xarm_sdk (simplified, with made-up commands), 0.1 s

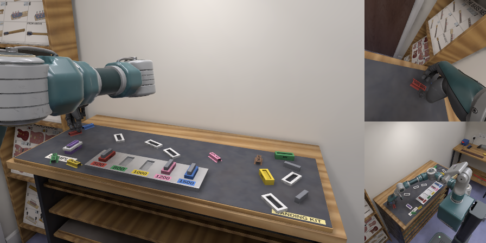R 576 181 41, 0 0 -100, 43 90 0, 28, tips 15 25 124, 24 68 125, 6 68 126, -10 40 66, -22 39 60. Base. Camera -243 -544 456, 89 30 -36, 32 -95 1
arm.set_servo_cartesian([575.9, 181.1, 40.6, 179.8, 0.2, 154.8])
arm.set_gripper_position(244)
arm.move_thumb(15.2, 25.4, 124.4)
arm.move_index(24.1, 68.0, 125.4)
arm.move_middle(6.0, 67.9, 125.6)
arm.move_ring(-9.8, 40.0, 65.8)
arm.move_little(-21.6, 39.3, 59.5)
base.move(0.0, 0.0, 0.0)

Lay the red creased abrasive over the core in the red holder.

arm.set_servo_cartesian([575.3, 181.2, 31.1, 179.9, 0.3, 154.8])
arm.set_gripper_position(173)
arm.move_thumb(15.2, 28.6, 124.4)
arm.move_index(24.1, 63.0, 125.4)
arm.move_middle(6.0, 63.7, 125.6)
arm.move_ring(-9.8, 39.9, 65.8)
arm.move_little(-21.3, 38.5, 59.7)
base.move(0.1, 0.0, 0.0)
